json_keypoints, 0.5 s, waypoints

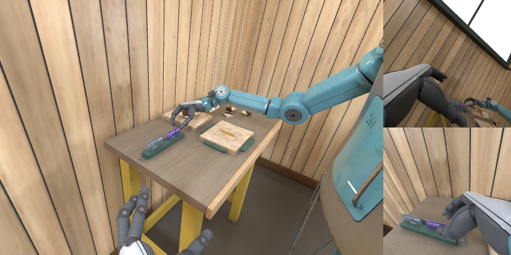R 641 -244 71, 19 74 -65, 97 -25 0, 28, tips 15 25 124, 21 68 125, 4 68 125. L 426 243 199, 6 -99 -12, -95 -2 -32, 96, tips 15 12 123, 21 -106 124, 4 -106 125. Base. Camera 344 433 476, 29 -82 -49, -93 -37 8
{"right": {"points": [618.6, -332.8, 148.5, 618.3, -238.3, 70.7, 664.6, -250.2, 70.8], "thumb": [15.4, 24.9, 124.1], "index": [21.1, 67.6, 125.4], "middle": [4.2, 67.8, 125.2]}, "left": {"points": [418.7, 362.2, 213.1, 371.3, 241.9, 180.8, 481.3, 244.6, 217.3], "thumb": [15.1, 11.9, 123.1], "index": [21.2, -105.6, 124.3], "middle": [4.1, -106.1, 125.3]}, "base": [0.0, 0.0, 0.000]}

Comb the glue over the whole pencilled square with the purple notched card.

{"right": {"points": [625.3, -309.7, 125.2, 632.5, -217.2, 47.3, 664.1, -225.4, 47.4], "thumb": [15.5, 31.6, 124.2], "index": [21.0, 58.0, 125.5], "middle": [4.2, 58.1, 125.2]}, "left": {"points": [418.7, 362.1, 213.1, 371.3, 241.8, 180.8, 481.3, 244.5, 217.3]}, "base": [-0.1, -0.2, 0.000]}
